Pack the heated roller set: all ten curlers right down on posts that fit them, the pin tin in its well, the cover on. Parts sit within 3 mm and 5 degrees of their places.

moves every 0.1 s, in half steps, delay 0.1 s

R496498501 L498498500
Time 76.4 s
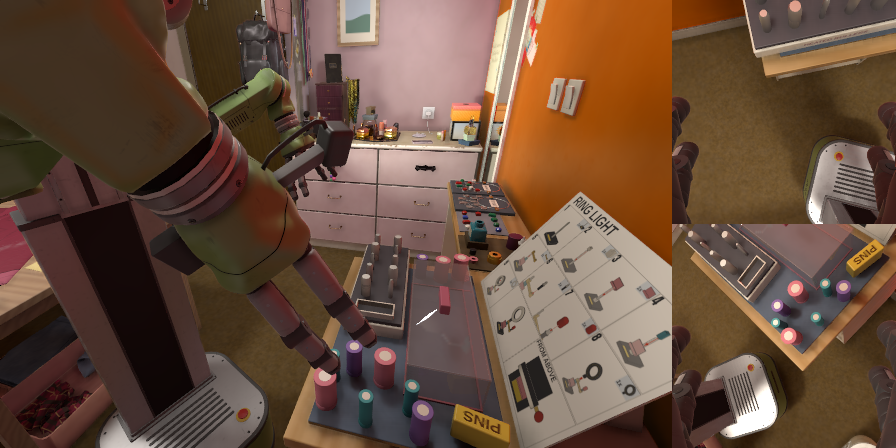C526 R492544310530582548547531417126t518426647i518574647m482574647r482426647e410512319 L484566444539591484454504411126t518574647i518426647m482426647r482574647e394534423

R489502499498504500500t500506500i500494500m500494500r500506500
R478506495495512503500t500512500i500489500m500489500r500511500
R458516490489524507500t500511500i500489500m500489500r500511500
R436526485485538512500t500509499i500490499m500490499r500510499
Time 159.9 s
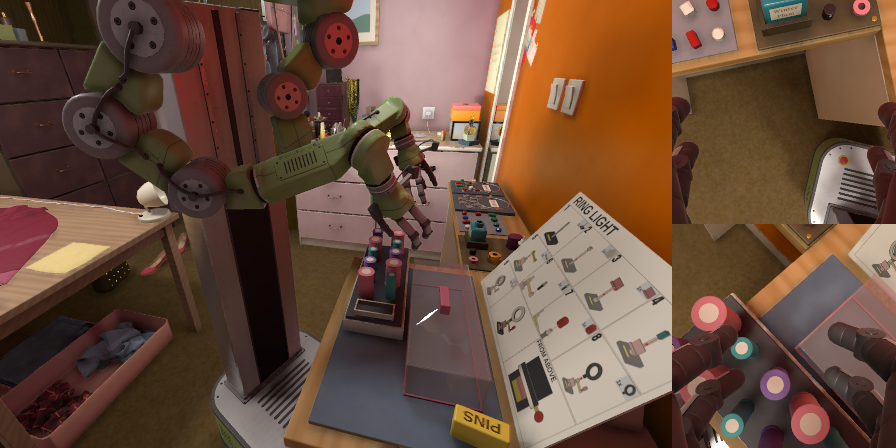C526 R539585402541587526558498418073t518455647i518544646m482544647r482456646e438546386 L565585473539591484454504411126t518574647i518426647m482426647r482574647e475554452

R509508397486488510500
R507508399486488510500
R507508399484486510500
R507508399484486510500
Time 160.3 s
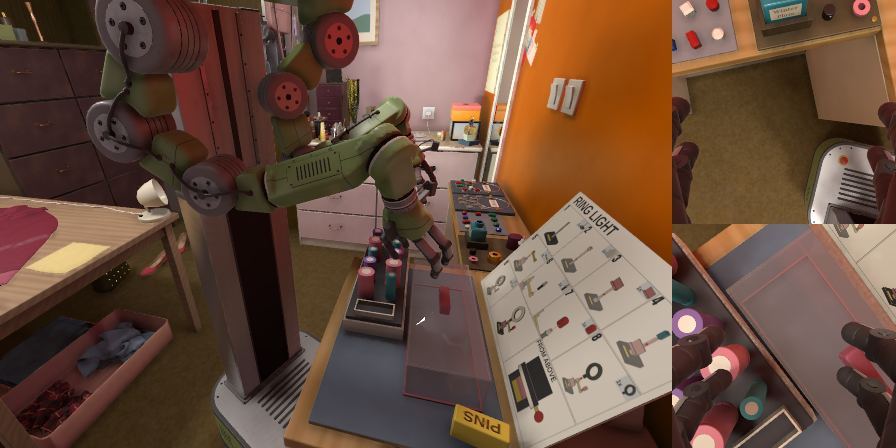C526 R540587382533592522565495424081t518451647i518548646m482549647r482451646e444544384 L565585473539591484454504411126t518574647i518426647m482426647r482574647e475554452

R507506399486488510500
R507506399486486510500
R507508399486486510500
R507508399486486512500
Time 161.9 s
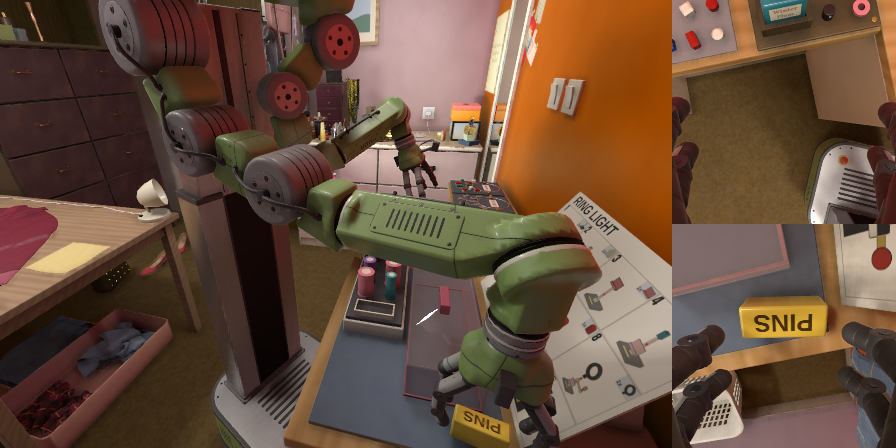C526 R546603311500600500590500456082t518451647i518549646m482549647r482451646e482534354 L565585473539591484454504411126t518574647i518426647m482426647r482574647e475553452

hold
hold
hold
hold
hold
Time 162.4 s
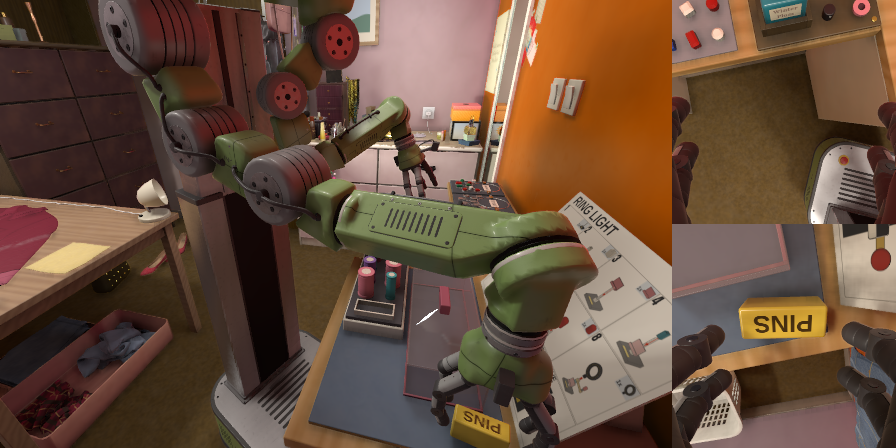C526 R546603311500600499590500456082t518451647i518549646m482549647r482451646e482535354 L565585473539591484454504411126t518574647i518426647m482426647r482574647e475553452

hold
R497518503
R497536503502500500500
R499538502
R500530500500500500500
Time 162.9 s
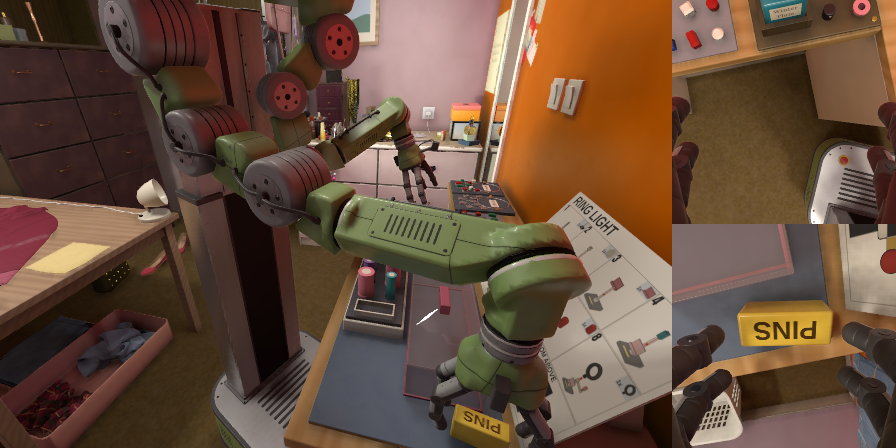C526 R546608312500600500590500456082t518451647i518549646m482549647r482451646e482536354 L565585473539591484454504411126t518574647i518426647m482426647r482574647e475553452

R498518500
hold
hold
Rt500504500i500497500m500497500r500503500
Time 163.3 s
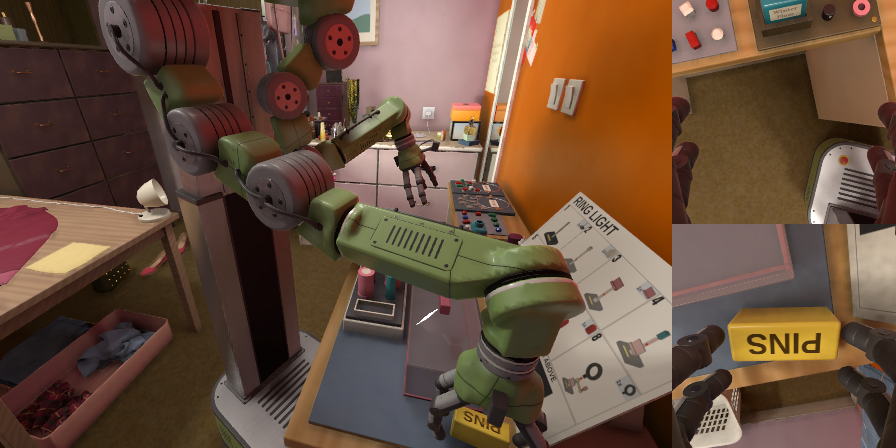C526 R546612312500600500590500456082t518451647i518549646m482549647r482451646e482536353 L565585473539591484454504411126t518574647i518426647m482426647r482574647e475553452

Rt500506500i500494500m500495500r500506500
hold
Ri500495500m500495500r500506500
Rt500502500i500496500m500495500
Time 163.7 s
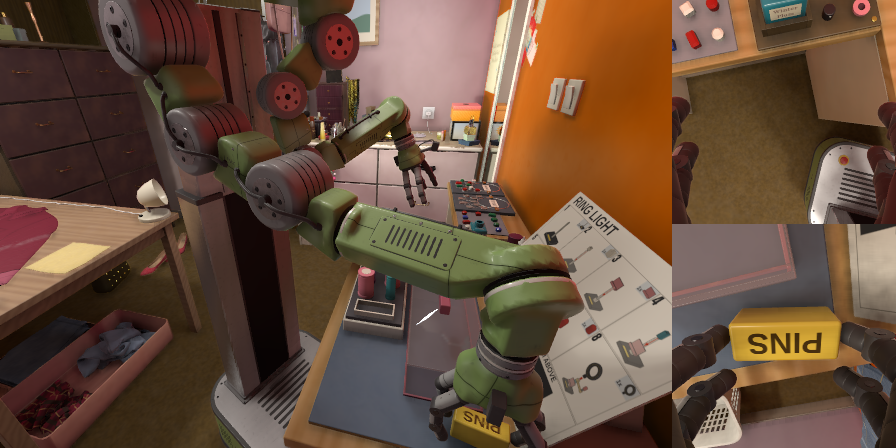C526 R546612312500600500590500456072t518456647i518544646m482545647r482456646e482536353 L565585473539591484454504411126t518574647i518426647m482426647r482574647e475553452

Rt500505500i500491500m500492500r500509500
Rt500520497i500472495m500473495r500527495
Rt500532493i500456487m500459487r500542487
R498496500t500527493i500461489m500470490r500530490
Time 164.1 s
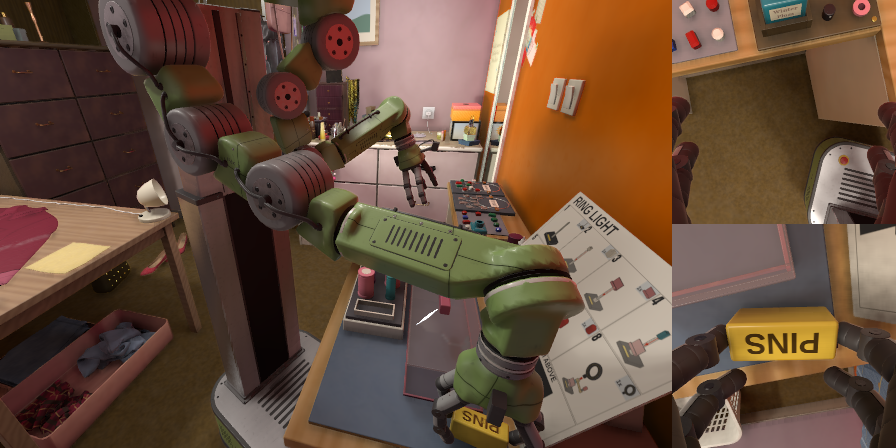C526 R546612312500600500590500456066t518458647i518541646m482526645r482474644e482536353 L565585473539591484454504411126t518574647i518426647m482426647r482574647e475553452

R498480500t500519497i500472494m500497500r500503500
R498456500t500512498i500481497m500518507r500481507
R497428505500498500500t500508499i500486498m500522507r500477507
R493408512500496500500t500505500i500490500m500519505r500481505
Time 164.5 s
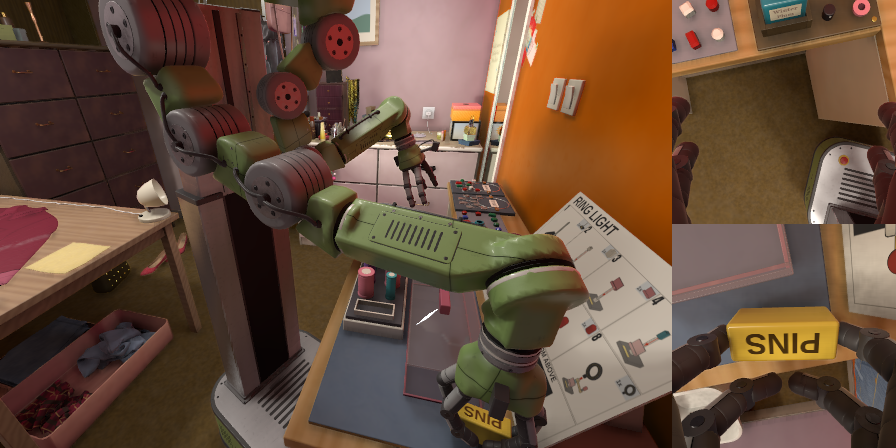C526 R546607312500600500590500456066t518459646i518541646m482514642r482487641e482535354 L565585473539591484454504411126t518574647i518426647m482426647r482574647e475553452

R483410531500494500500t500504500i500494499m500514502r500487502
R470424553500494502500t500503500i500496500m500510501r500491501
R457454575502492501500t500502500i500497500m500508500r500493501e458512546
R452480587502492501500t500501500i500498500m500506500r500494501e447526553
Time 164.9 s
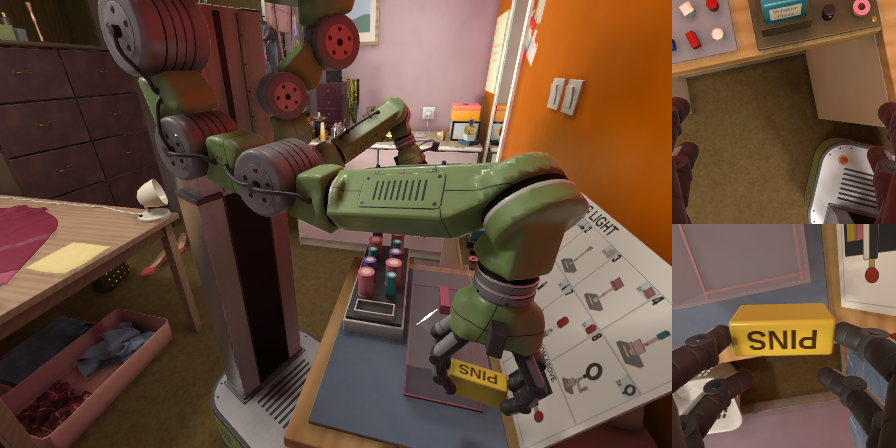C526 R542588320501600499591499460069t518457647i518542647m482536646r482466646e474534362 L565585473539591484454504411126t518574647i518426647m482426647r482574647e475553452

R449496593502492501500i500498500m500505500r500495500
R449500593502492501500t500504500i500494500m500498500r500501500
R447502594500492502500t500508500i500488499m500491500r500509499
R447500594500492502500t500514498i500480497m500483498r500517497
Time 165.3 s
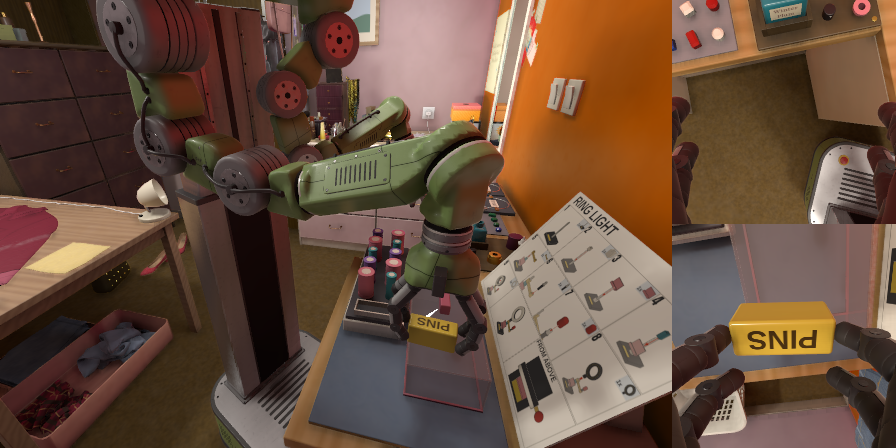C526 R531587340501600500594499465069t518457647i518542647m482539646r482462647e460539374 L565585473539591484454504411126t518574647i518426647m482426647r482574647e475553452

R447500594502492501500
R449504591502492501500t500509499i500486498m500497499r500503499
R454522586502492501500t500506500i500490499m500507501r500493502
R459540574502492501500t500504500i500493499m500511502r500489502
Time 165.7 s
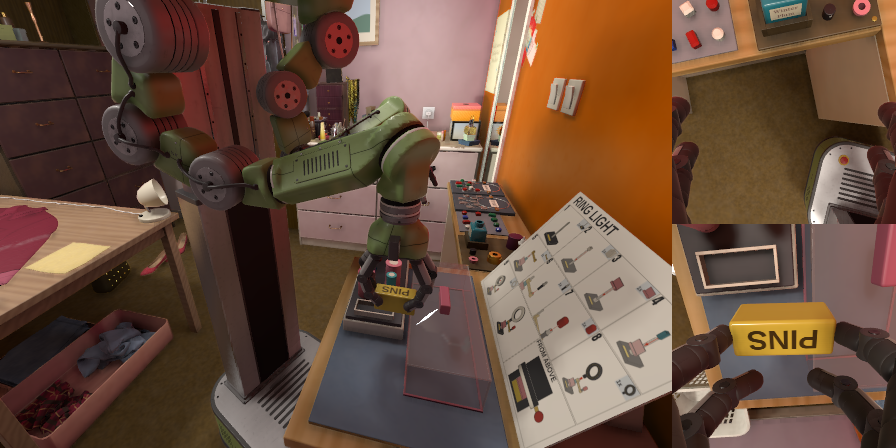C526 R520587359501600499596499471067t518458646i518541647m482526645r482475644e446540382 L565585473539591484454504411126t518574647i518426647m482426647r482574647e475553452

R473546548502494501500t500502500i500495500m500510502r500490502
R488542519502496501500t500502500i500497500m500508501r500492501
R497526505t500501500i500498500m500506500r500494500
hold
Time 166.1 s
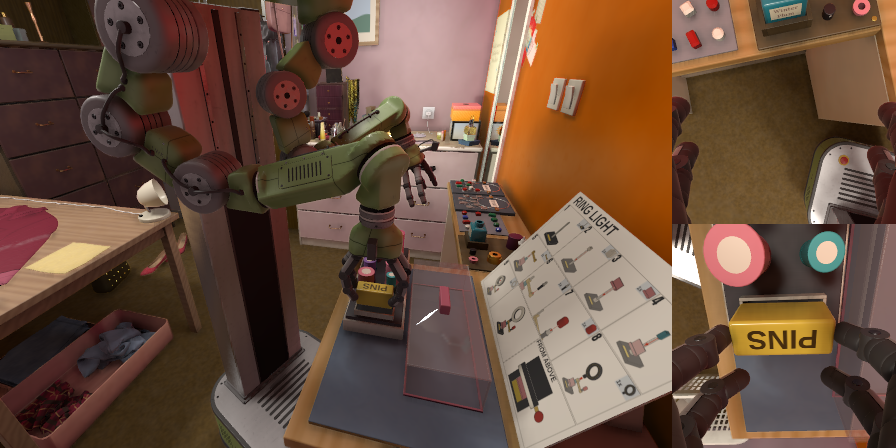C526 R516596368500600500597500475069t518457647i518542647m482538647r482463647e441544384 L565585473539591484454504411126t518574647i518426647m482426647r482574647e475553452

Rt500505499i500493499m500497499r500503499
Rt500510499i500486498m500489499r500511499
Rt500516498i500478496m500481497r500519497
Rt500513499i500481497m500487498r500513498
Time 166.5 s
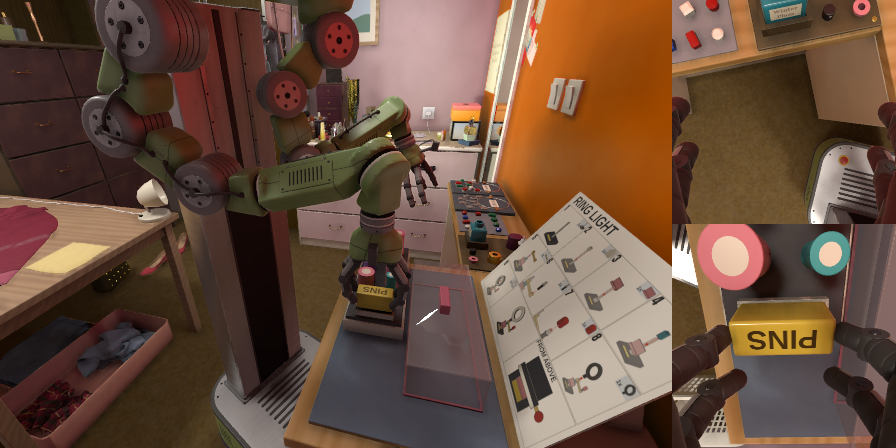C526 R516597368500600500597500475068t518457646i518541647m482536646r482465646e441544384 L565585473539591484454504411126t518574647i518426647m482426647r482574647e475553452

R498500499501500498500t500507499i500489499m500501500r500499500e498508500
R498500499505500495500t500504500i500492500m500510502r500490502e494508500
R497500497510500491500t500503500i500495500m500512502r500488502e489506499
R498500492517498487500t500502500i500497500m500510501r500490501
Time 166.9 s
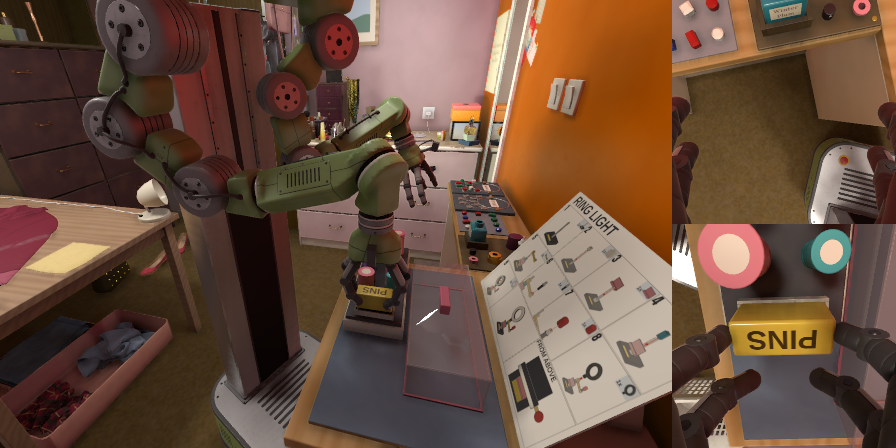C526 R516597368503600503597498475068t518457647i518541647m482531646r482470646e440545384 L565585473539591484454504412126t518574647i518426647m482426647r482574647e475554452

R496502493517498487500t500501500i500498500m500507500r500493501
R497502495514500490500m500505500r500495500
R499504496509500494500t500503500i500495500m500501500r500499500
R498506499t500508499i500490499m500493499r500507499
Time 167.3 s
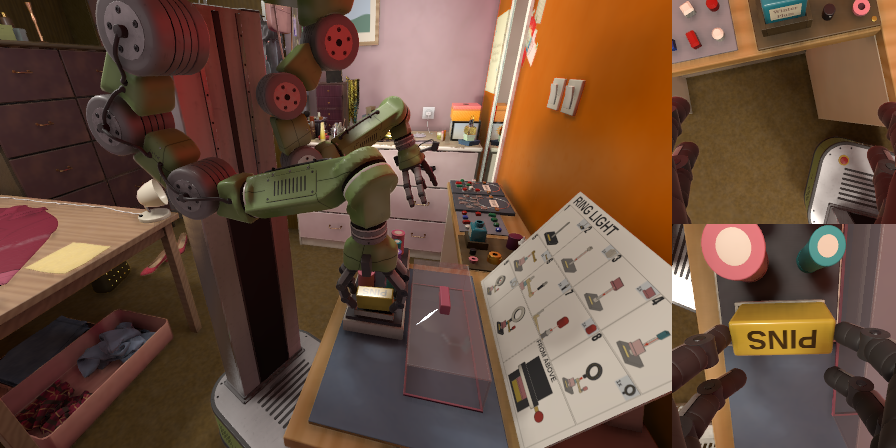C526 R516598367511598515597493475070t518457647i518542647m482540646r482461647e438546384 L565585473539591484454504411126t518574647i518426647m482426647r482574647e475554452

R498506499t500513499i500482498m500485498r500515498
R496504499t500515498i500479496m500484497r500516497
R493502498498500500500t500510499i500485498m500494499r500506499
R494502500495500503500t500507499i500490499m500504501r500496501
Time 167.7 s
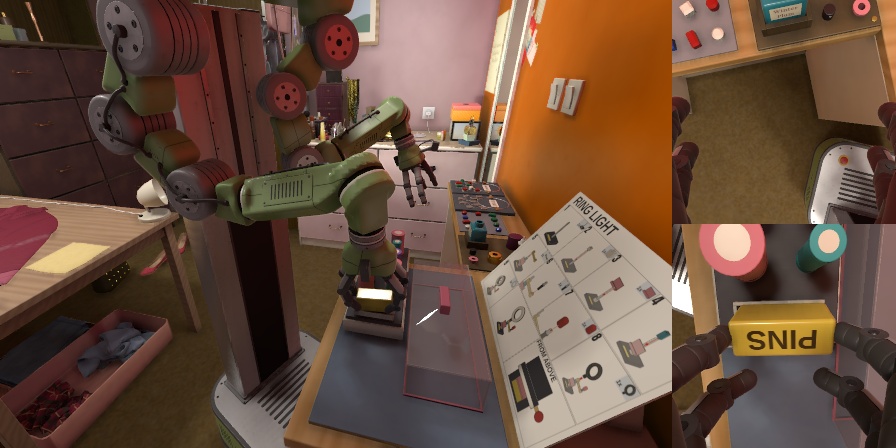C526 R515598366511598515597493475067t518458647i518541646m482525644r482475644e437546385 L565585473539591484454504411126t518574647i518426647m482426647r482574647e475554452

R497502503490500509500t500505500i500493500m500510502r500490502
R501502506485500512500t500503500i500495500m500511502r500489502
R504502507483500513500t500502500i500496500m500509501r500491501
R504504507485500512500t500501500i500497499m500507500r500493500
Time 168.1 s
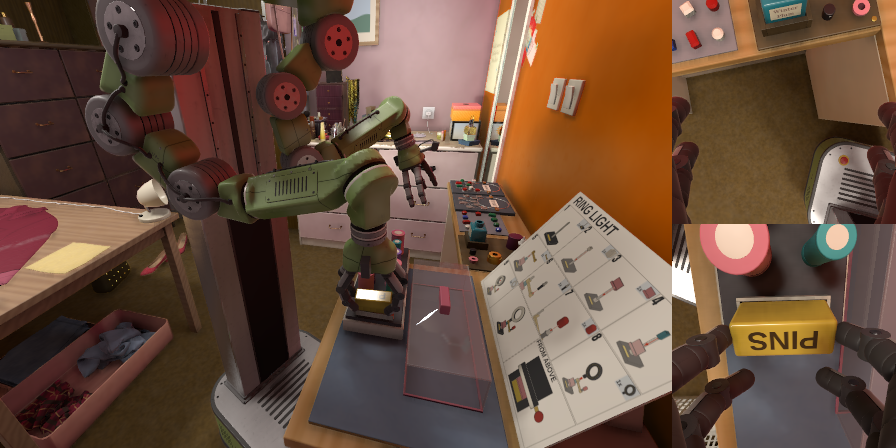C526 R515599367505600506597497476069t518458647i518543647m482535646r482466646e439546384 L565585473539591484454504411126t518574647i518426647m482426647r482574647e475554452

R504506507489500507500t500499500i500497500
R503508505t500501500i500495500m500501500r500499500
R501508504498500500500t500506500i500491500m500494500r500506500
R498506500t500512499i500484498m500487498r500513498
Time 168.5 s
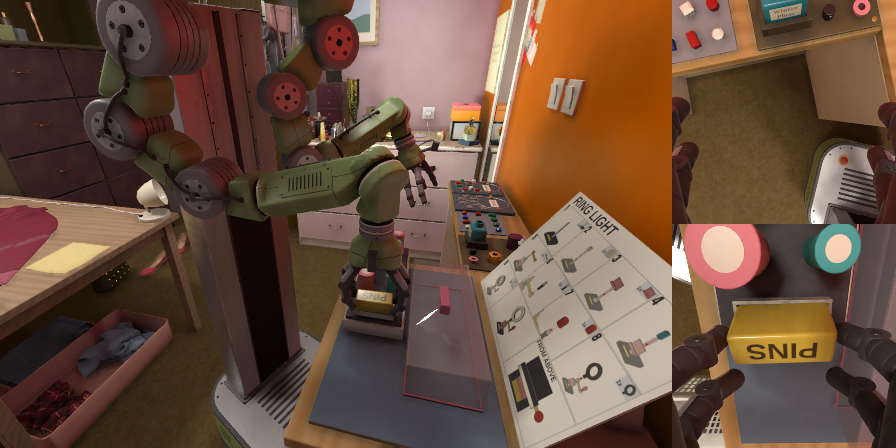C526 R516600368500600500597500476070t518456647i518542646m482540646r482461646e441546384 L565585473539591484454504411126t518574647i518426647m482426647r482574647e475554452

R498504500t500517498i500478496m500481497r500519496
Rt500512498i500483497m500490498r500510498
Rt500508499i500488499m500502501r500498501
Rt500505500i500492500m500510502r500490503
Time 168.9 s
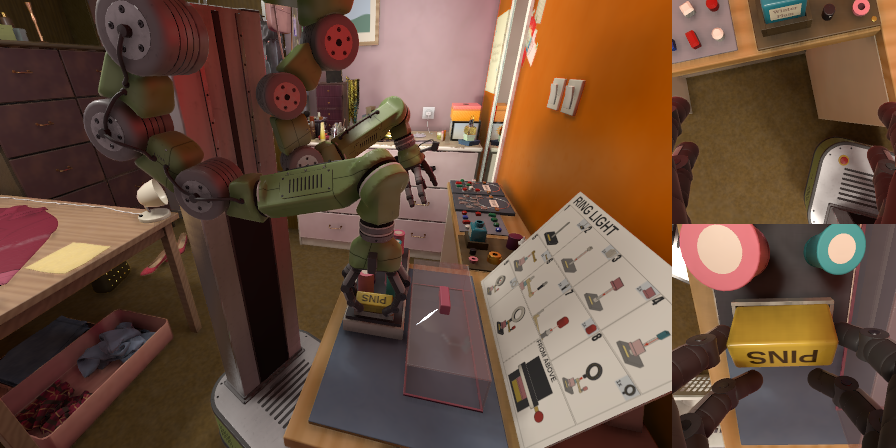C526 R516601368500600500597500476067t518458646i518541646m482524644r482477644e441546384 L565585473539591484454504411126t518574647i518426647m482426647r482574647e475554452

Rt500504500i500495500m500512502r500489502
R500496502t500502500i500497500m500510501r500490501
R500486502t500501500i500498500m500508500r500492500
R498478500i500499500r500494500
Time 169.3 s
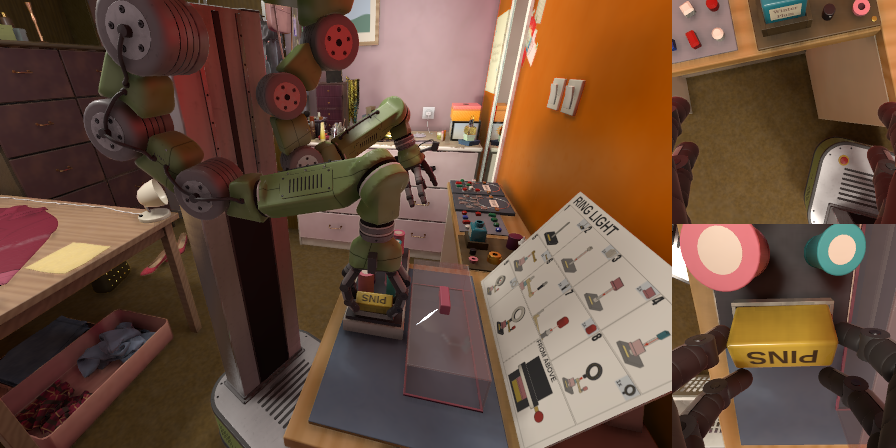C526 R516600368500600500597500476069t518457646i518542647m482537646r482465646e441546384 L565585473539591484454504411126t518574647i518426647m482426647r482574647e475554452

R498476499t500503500i500497500m500501500r500498500
R500480500t500507500i500491499m500495500r500505500
Rt500512499i500484498m500487499r500513498
R498496500t500514498i500479496m500483497r500517497
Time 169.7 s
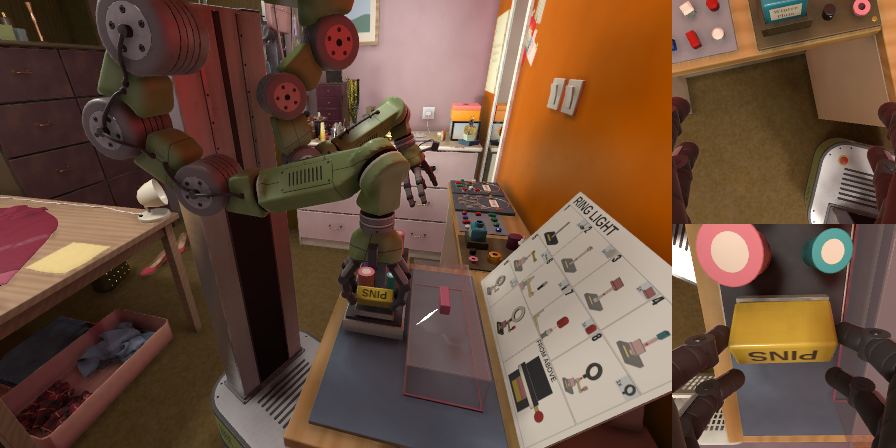C526 R516596368500600499597500476068t518458647i518542646m482537646r482464646e441544384 L565585473539591484454504411126t518574647i518426647m482426647r482574647e475554452

Rt500510499i500484498m500492499r500508499
Rt500512499i500484498
R500500498504500499500t500508499i500489499m500506501r500494501
R499502496507498496500t500507500i500491500m500507502r500493502
